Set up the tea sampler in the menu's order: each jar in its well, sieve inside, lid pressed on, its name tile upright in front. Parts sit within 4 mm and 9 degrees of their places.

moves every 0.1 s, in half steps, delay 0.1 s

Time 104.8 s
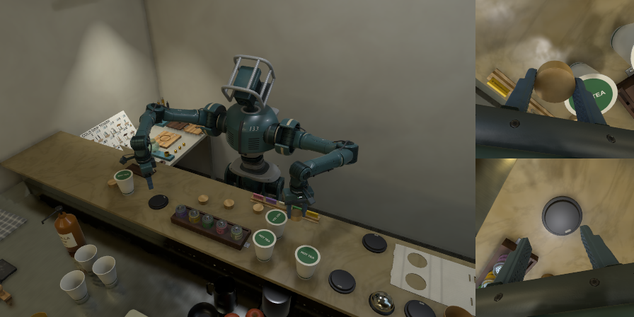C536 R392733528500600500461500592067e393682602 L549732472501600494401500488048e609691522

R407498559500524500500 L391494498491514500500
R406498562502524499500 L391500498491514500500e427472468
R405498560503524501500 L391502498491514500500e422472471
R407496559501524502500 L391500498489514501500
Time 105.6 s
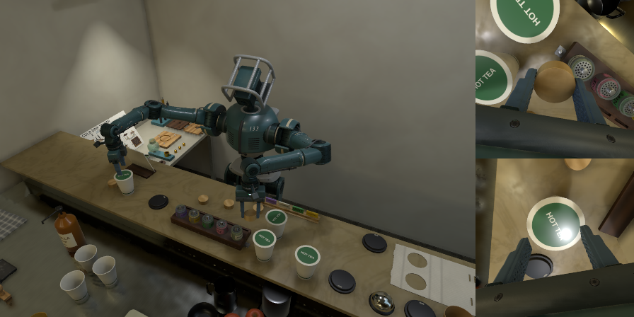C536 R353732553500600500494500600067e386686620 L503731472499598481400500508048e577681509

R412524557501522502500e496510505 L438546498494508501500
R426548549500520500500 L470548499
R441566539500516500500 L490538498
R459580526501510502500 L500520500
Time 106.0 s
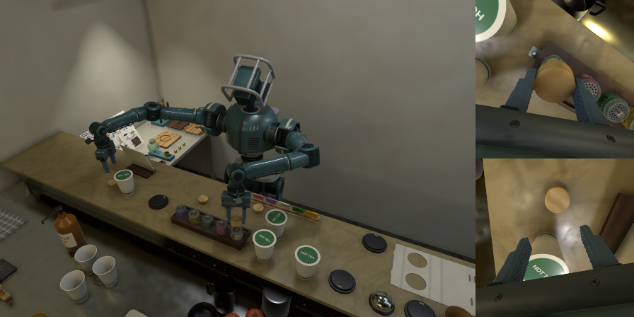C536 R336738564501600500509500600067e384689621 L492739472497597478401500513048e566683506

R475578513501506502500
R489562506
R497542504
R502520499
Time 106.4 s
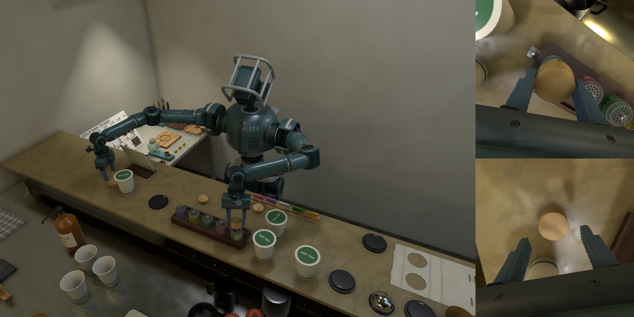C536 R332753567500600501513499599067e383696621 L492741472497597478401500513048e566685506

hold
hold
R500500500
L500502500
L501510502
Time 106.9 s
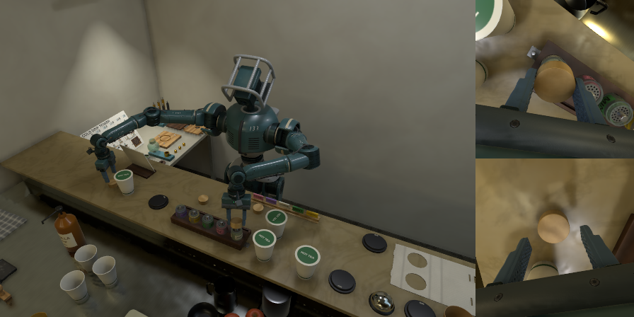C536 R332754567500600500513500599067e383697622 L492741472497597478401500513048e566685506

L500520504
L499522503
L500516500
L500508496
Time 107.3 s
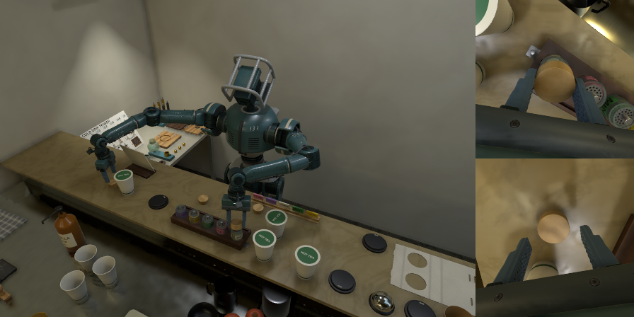C536 R332755567500600500513500599067e383697622 L492744472497597478401500513048e566686506

L500504491
L500502491
L499502494503500501500
L498504496511500499500
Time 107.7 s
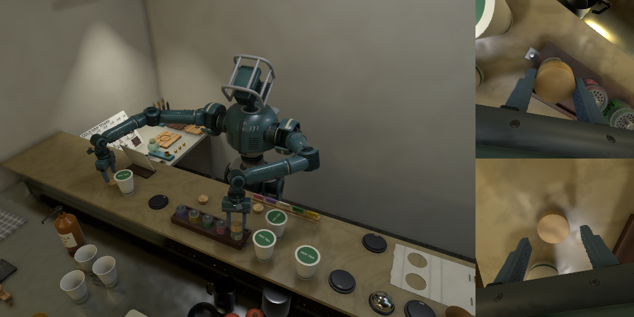C536 R332755567500600500513500599067e383697622 L492745471497597478401500513048e566687505

L499506498519500497500
L500510500526500498500
L499510503528500497500
L499506503519500497500
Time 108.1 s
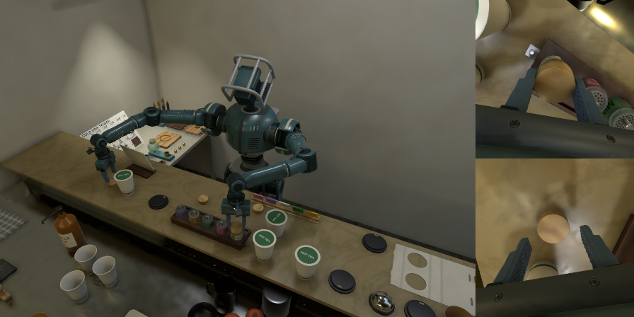C536 R332755567500600500513500599067e383697622 L492746471498599490401500513048e563689505

hold
hold
L500502500503500501500
L500506500506500499500
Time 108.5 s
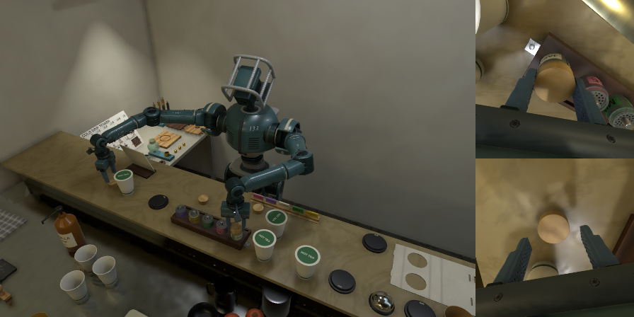C536 R332755567500600500513500599067e383697622 L492747471500600498401500513048e560690504

L500514500506500499500
L500520500e498502501
L500526500
L500530500
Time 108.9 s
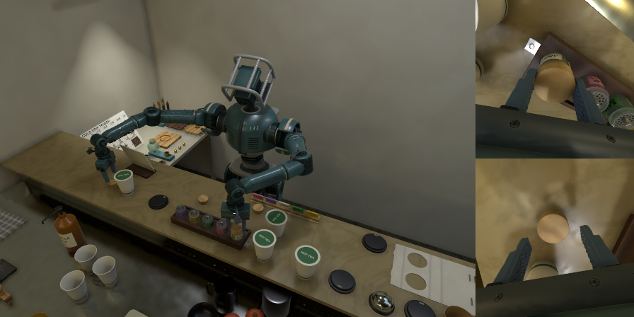C536 R332754567500600500513500599067e383697622 L492748471500600501401500512048e559691504

L500532500
L500534500
L500532500
hold
hold
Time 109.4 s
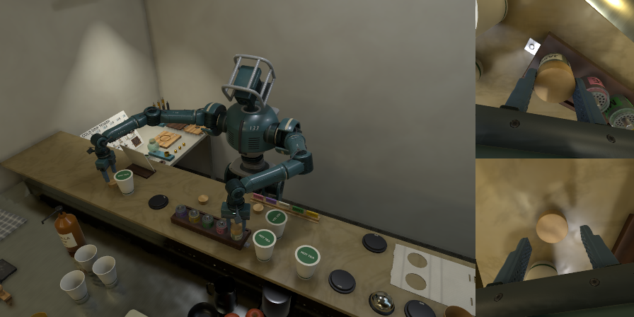C536 R332754567500600500513500599067e383697622 L492748471499600501401499512048e559690504

L500522500
L500512500
L500506500
L500502500502502499510
L500502500502500499509
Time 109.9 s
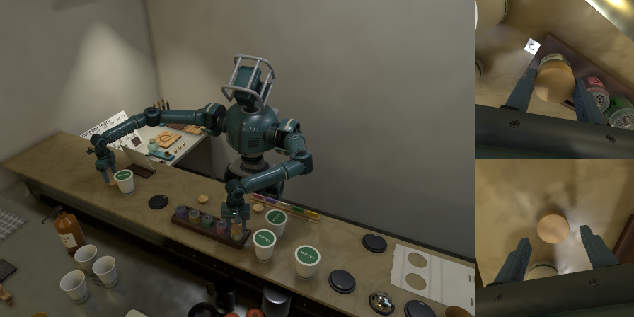C536 R332755567500600500513500599067e383697622 L492748471500600501401500513048e559690504

L500500500500500500500
hold
hold
hold
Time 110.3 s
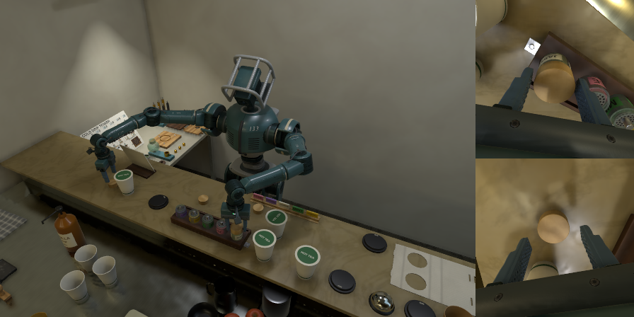C536 R332754567500600500513500599067e383697622 L492748471500600501401500513057e559690504

L500496500
L501476502
L504454507
L519448533
L535456563
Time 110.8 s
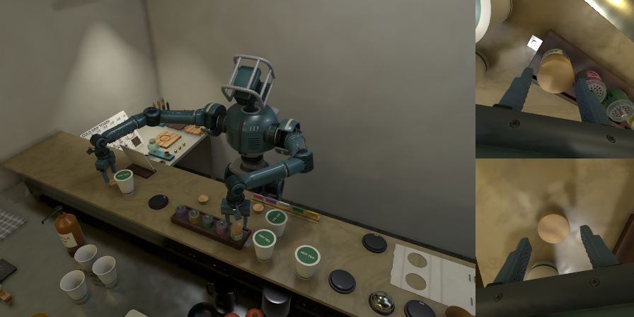C536 R332754567500600500513500599067e383697622 L493742472500600501401500513057e560688505

L548480585
L554504596500500500509e582490514
L557520601e578496516
L557522601e574500518
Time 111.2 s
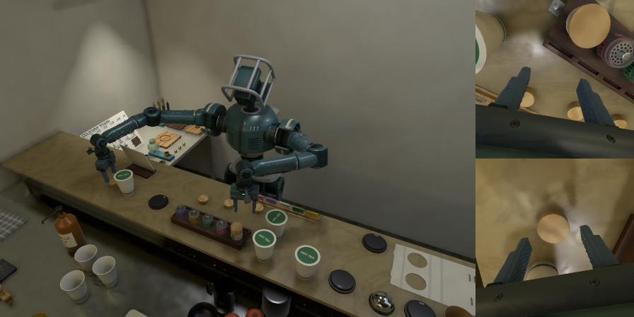C536 R332755567500600500513500599067e383697622 L503739490500600500401500513066e574685507

L557522601500500500500
L555526598
L544542581
L533556560
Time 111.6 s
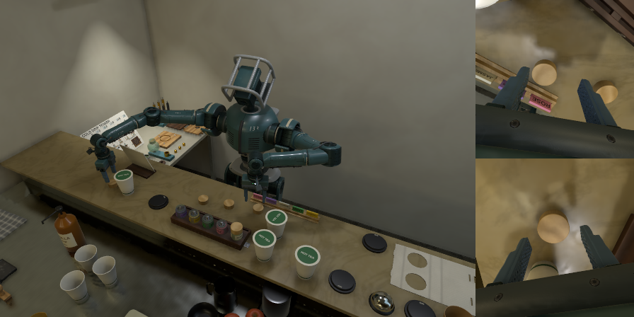C536 R332754567500600500513500599067e383697622 L514744510499600499401499513066e588686511

L519556533
L506542512
L501522502
L500508500
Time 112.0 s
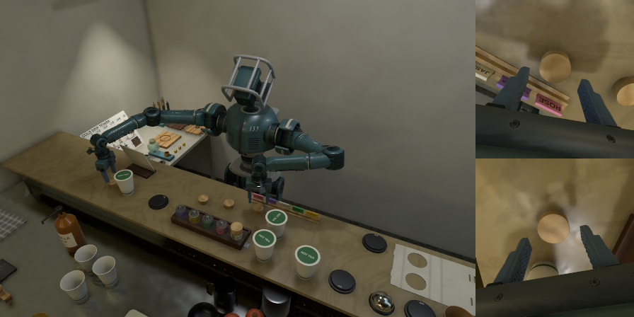C536 R332754567500600500513500599067e383697622 L517754516500600500401500513066e592690511

hold
hold
L500514500
L499530498e494504497
L499542498
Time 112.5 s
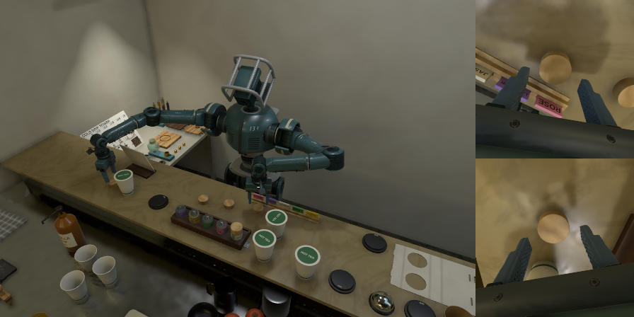C536 R332754567500600500513500599067e383697622 L517755516500600500401500513066e592691511

L499544498
L500538500
L500526500
L498512501
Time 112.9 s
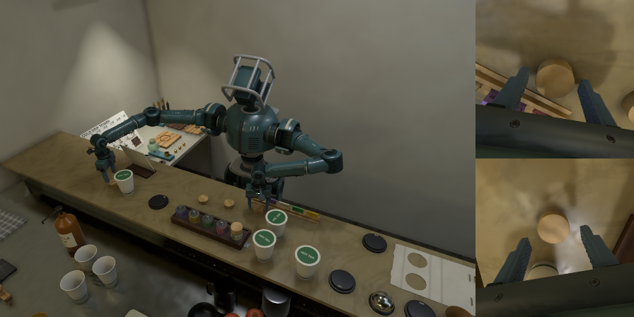C536 R332755567500600500513500599067e383697622 L517764515500600500401500513066e591693510

L500504500
L500500500
L500500500499500498474
hold
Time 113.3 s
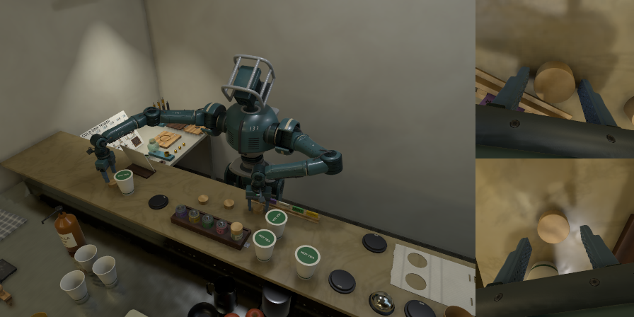C536 R332755567500600500513500599067e383697622 L517766515500600500401500513066e591694510

L500500500500500500500
hold
hold
hold
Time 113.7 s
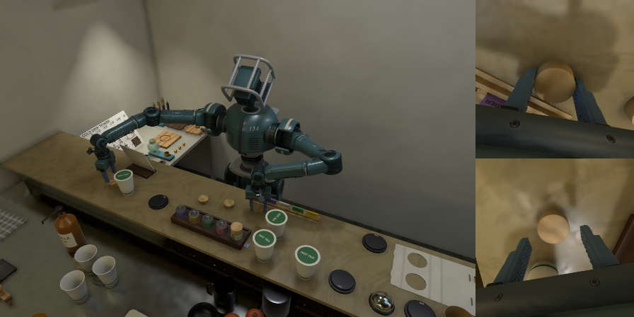C536 R332755567500600500513500599067e383697622 L517766515500600500401500513049e590694510

hold
hold
L499478498
L495456494
L479434481496498500500
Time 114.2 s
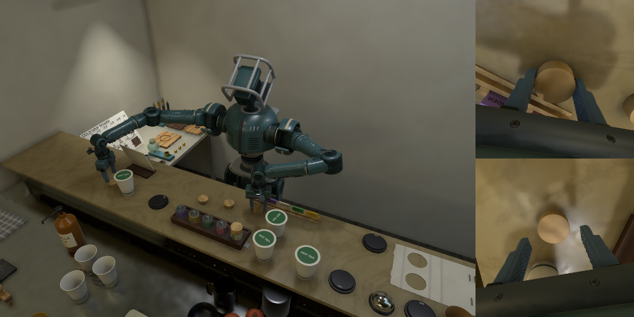C536 R332755567500600500513500599067e383697622 L517763515500600500401500513049e590694510

L464426469494496501500e470460499
L444430452491492500500
L433444440489490501500
L426456435488490502500
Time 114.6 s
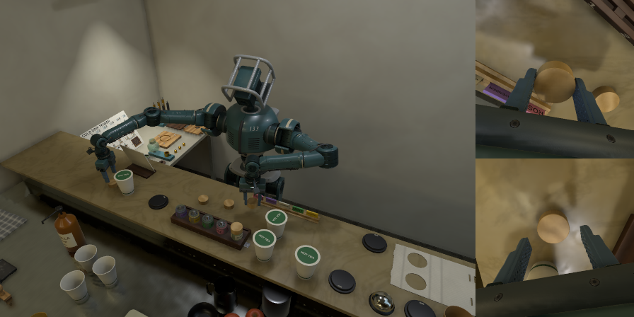C536 R332754567500600500513500599067e383697622 L508748508500600495400500509049e585687510

L425460433488492502500
L425462433487492500500
L424462431487490500500e420478498
L424462431487490500500e419478504
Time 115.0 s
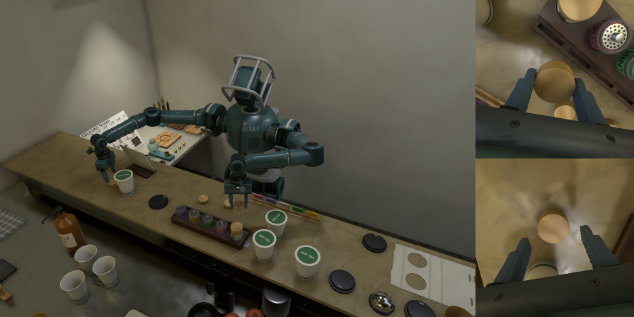C536 R332754567500600500513500599067e383697622 L493740494500599487400500502049e570682507

L428466434487492500500
L439494444487494500500
L453522457489494501500
L476538474
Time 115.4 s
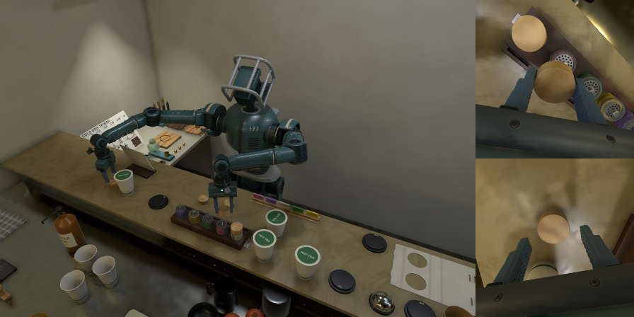C536 R332755567500600500513500599067e383697622 L479736482501598479400500497049e553680508

L492532488
L499520498
hold
hold
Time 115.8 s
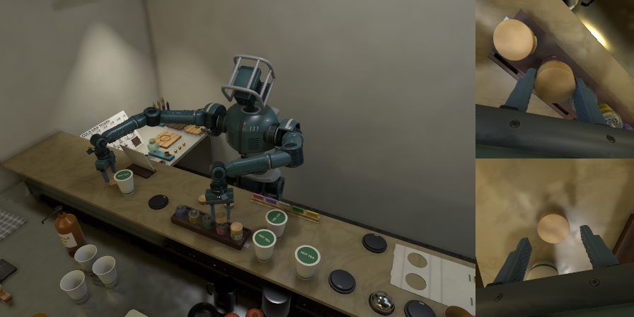C536 R332754567500600500513500599067e383697622 L476741479501597477400500495049e549683507

hold
L502510504
L503518505
L502520504
L500514500
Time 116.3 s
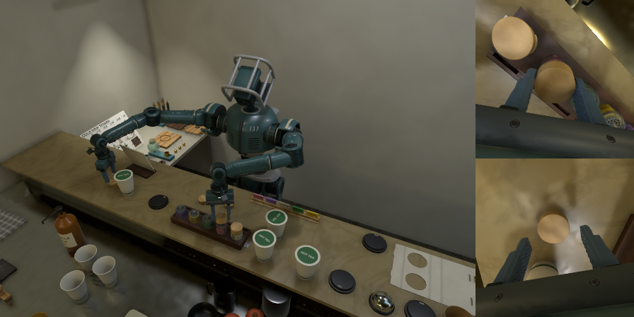C536 R332754567500600500513500599067e383697622 L477743480501597477400500496049e550684507

L500508496
L500504491
L500502491
L500502496502500499500
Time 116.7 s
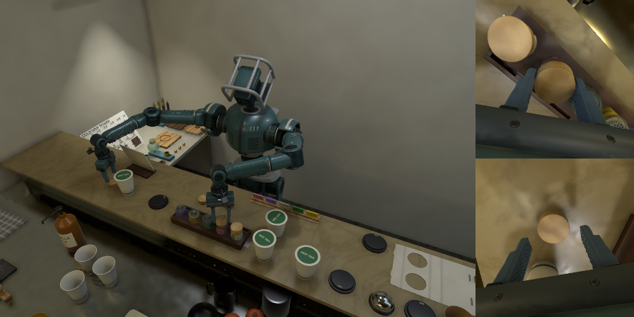C536 R332755567500600500513500599067e383697622 L477745479501597478400500495049e550685507

L501504497510500502500
L499508498521500501500
L500510500528500501500
L498510501526500502500
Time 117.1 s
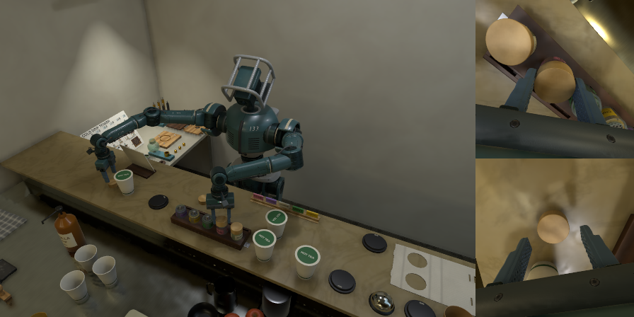C536 R332754567500600500513500599067e383697622 L477746479501599485400500495049e549687506

L501506502517500502500
hold
L500500500
hold
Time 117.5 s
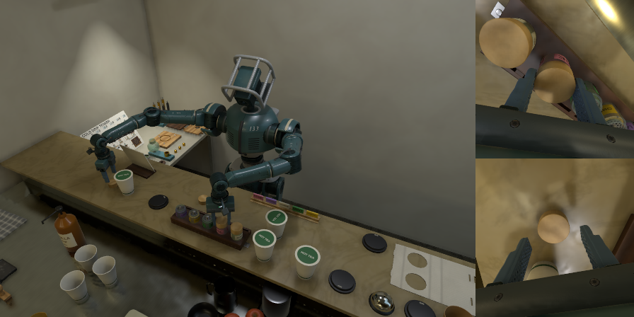C536 R332755567500600500513500599067e383697622 L477747479500600498400499495049e548690506

hold
L500502500504500498500
L501506502506500499500
L499514503
L500520500503500501500
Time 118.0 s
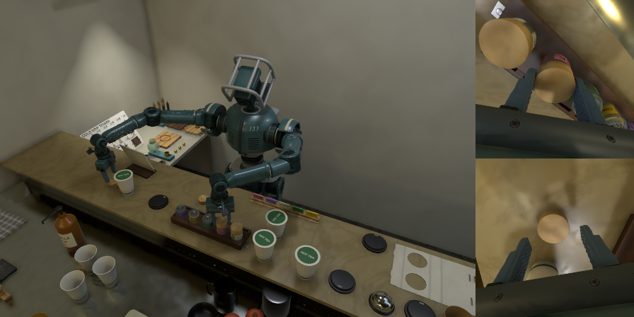C536 R332754567500600500513500599067e383697622 L477748479500600500400500496049e547691506

L500526500
L500530500
L500532500
L500532500
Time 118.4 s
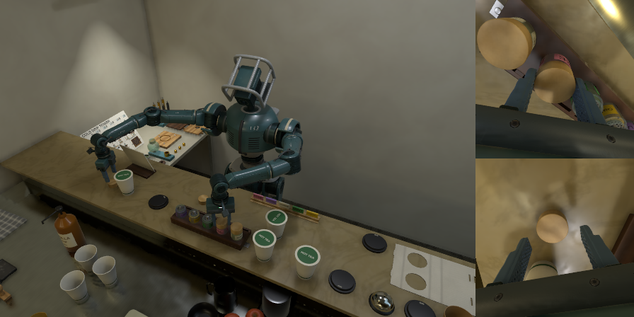C536 R332754567500600500513500599067e383697622 L477748479499600500400499495049e547691506

hold
hold
hold
L500520500
L500510500
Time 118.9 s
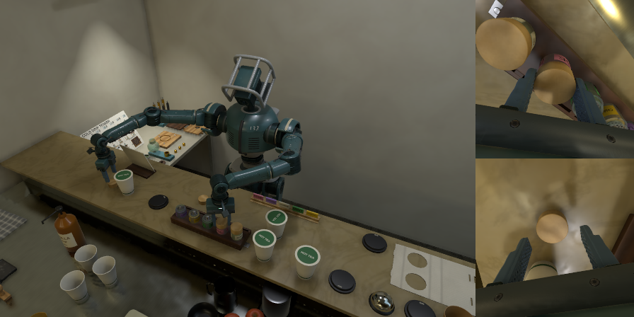C536 R332754567500600500513500599067e383697622 L477749479499600500400499495049e547691505

L500504500
L500500500502500499510
L501500502502500499508
hold
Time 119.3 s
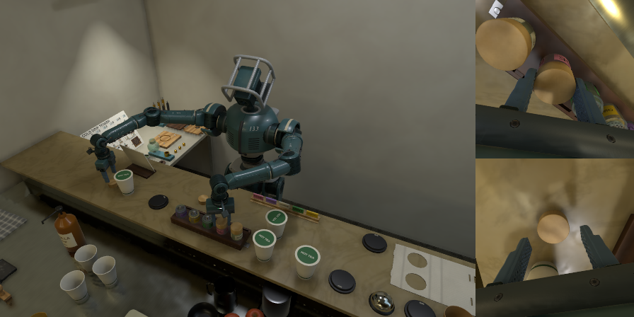C536 R332755567500600500513500599067e383697622 L477749479500600501400500495049e547691505

hold
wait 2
L497496499
L498478501
L501458506
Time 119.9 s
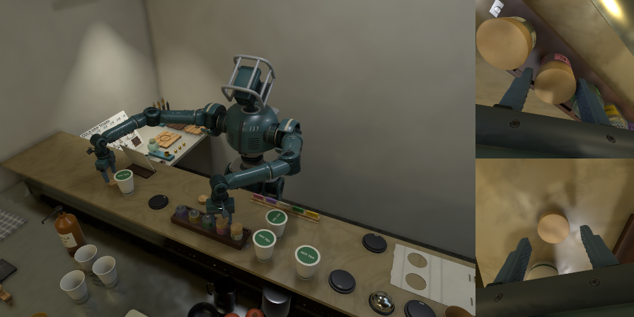C536 R332754567500600500513500599067e383697622 L477749479500600502400500495057e547691506

L505448531e514464506
L509452561
L511476587497500499500
L514502601497500499509
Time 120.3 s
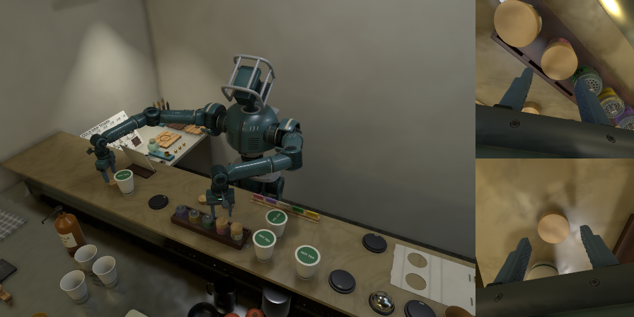C536 R332754567500600500513500599067e383697622 L477739485500600501400500496057e550685507

L514518605
L514520605
L514522605e513490503
L514526601e505488504
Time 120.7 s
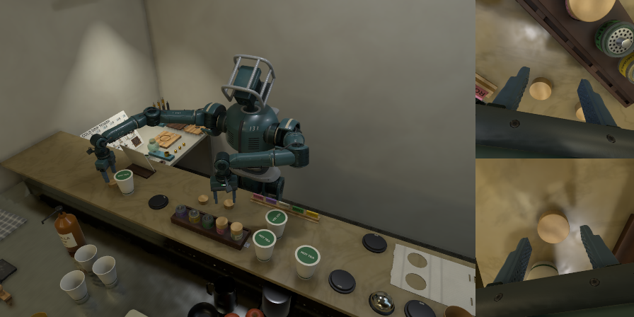C536 R332755567500600500513500599067e383697622 L480741507500600500400500496066e556683507

L512542579
L508556554
L503552528
L500538509500500500500
